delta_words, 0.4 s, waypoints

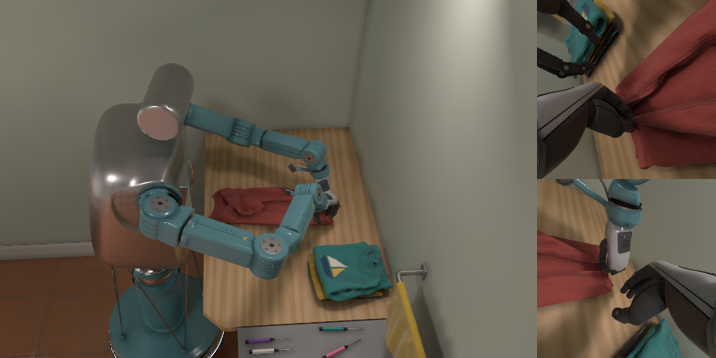R 203 1359 1185, 0 100 0, 74 0 67, 32, tips 15 23 124, 21 70 125, 4 70 125. L 221 1425 1312, 15 92 37, -34 -30 89, 0, tips 14 -44 122, 21 -54 125, 4 -55 125. Base. Camera 2220, 1 71 71, 100 -2 0

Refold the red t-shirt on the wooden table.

R right 4 down 1 near 1 cw 9 close 1t500500500i500500500m500499500 L right 2 near 4 open 23t501518503i500488501m500488501 B500500500
